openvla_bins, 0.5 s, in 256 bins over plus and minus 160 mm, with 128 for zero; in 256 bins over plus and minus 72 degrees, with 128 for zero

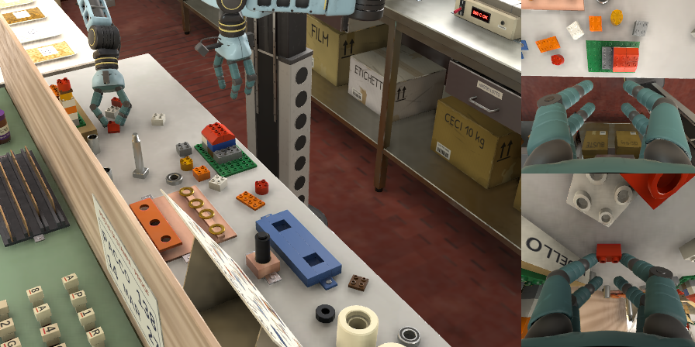R -392 -140 1734, 10 99 -2, 99 -10 12, 27, tips 19 -21 132, 19 23 132, -19 16 131, -19 -16 131. L -60 -203 1531, 2 82 57, -50 -49 72, 40, tips 19 28 131, 19 -28 131, -19 -28 131, -19 28 131. Base. Camera 899, -2 -82 -57

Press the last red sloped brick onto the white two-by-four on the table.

128 120 122 128 129 128 23 128 148 117 128 99 108 128 102 113 128 154 112 128 128 128 128 128 128 90 128 128 128 128 128 128 128 128 128 128 128 128 128 128 128
